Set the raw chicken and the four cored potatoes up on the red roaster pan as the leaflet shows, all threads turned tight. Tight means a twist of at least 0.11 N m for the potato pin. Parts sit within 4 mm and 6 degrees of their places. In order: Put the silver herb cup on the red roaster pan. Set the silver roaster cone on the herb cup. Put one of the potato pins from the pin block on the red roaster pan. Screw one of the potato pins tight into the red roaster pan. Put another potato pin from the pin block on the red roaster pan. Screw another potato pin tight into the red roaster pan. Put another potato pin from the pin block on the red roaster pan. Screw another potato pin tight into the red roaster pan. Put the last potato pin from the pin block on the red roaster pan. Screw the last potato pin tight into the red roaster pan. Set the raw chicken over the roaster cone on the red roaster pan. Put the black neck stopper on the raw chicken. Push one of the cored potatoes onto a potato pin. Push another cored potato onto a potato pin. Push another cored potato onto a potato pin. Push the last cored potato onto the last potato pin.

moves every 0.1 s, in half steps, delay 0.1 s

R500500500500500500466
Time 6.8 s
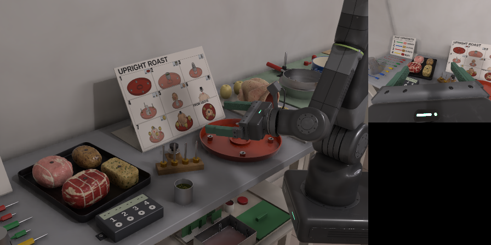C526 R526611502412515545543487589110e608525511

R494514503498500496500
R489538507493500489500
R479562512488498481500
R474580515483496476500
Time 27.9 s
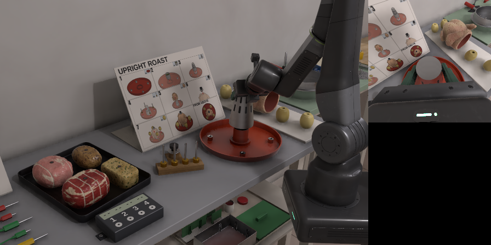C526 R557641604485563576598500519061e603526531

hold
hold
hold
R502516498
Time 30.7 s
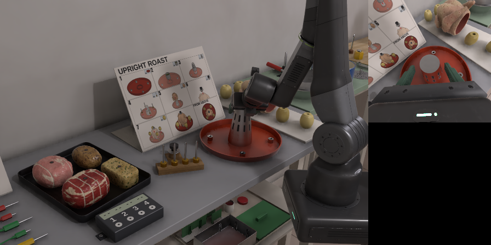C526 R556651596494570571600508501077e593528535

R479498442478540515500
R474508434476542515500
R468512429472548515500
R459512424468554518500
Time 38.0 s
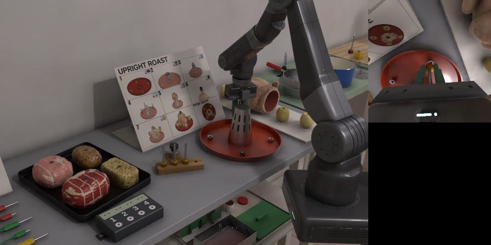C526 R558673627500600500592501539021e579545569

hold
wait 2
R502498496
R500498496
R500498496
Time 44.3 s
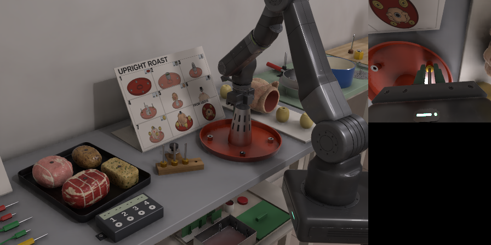C526 R559677626500600499570500571021e577547571

hold
R502500498
hold
R502500498502472502500
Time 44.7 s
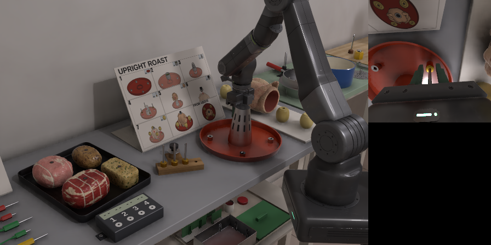C526 R559677626500600499570500571032e577547571

R500502500502426502500
R498502500500396500500
R498500500500386500500
R500498498500386500500
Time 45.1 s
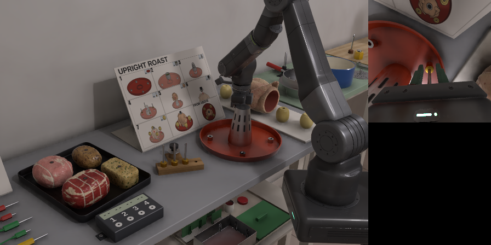C526 R558678627500600500511500599032e577547571

R502498498500386500500
R502500498500386500500
R502500498500386500500
R502498498500386500500
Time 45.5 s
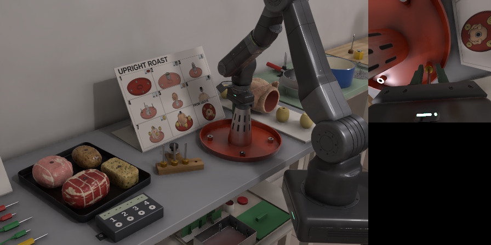C526 R558678626500600500433500574032e577547571

R500498498500386500500
R500498498500386500500
R500500498500386500500
R502500498500388500500
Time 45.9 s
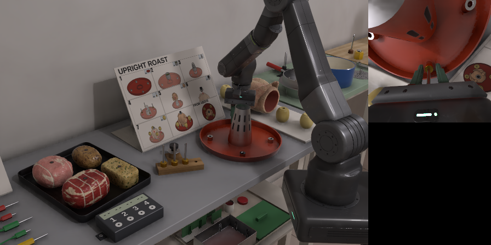C526 R558677626500600500400500499032e577547571

R502498498500388500500
R502498498500386500500
R502498498500386500500
R502500498500386500500
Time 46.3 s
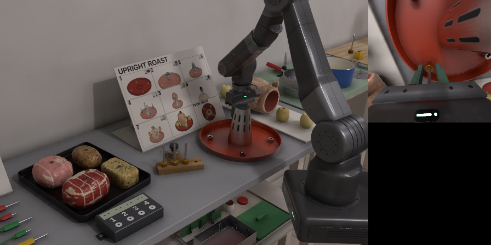C526 R558677626500600500434500425032e577547571

R500498498500386500500
R500498498500386500500
R500498498500386500500
R502500498500386500500
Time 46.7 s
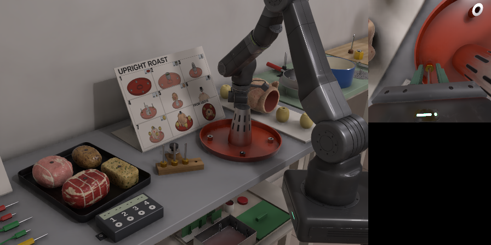C526 R558677626500600500513500401032e577547571

R502500500500386500500
R502498500500386500500
R502498498500386502500
R500498498500386502500
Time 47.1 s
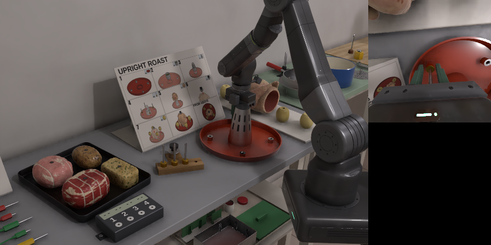C526 R558677626500600499583500444032e577547571

R500498498502388500500
R502500498502388500500
R502500498500386500500
R502498498500414500500
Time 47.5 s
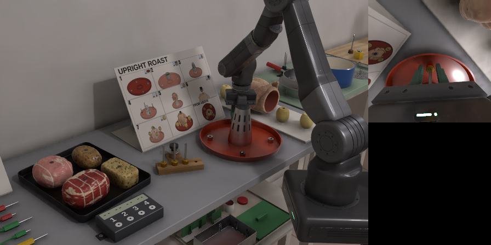C526 R559678626500600500597500525032e577547571

R500498498500460500500
hold
hold
R502498498500502500485
hold
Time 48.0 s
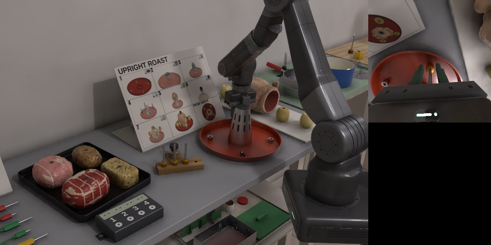C526 R558678626500600500591500541032e577547571

hold
hold
hold
hold
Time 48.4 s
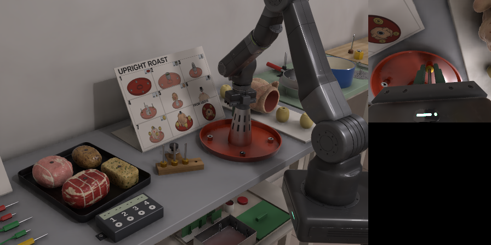C526 R559677626500600500591500541021e577547571

hold
R500500498500528502500
R500500498500574502500
R500500498500604500500
R500500498500614500500
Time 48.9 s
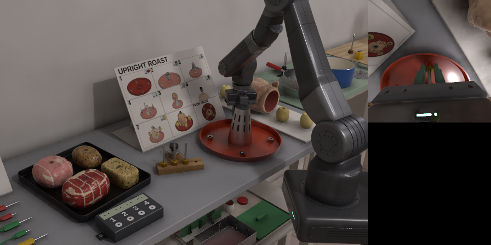C526 R559677626500600500600500496021e577547571

R500500498500614500500
R500500498500614500500
R500500498500614500500
R500500498500614500500
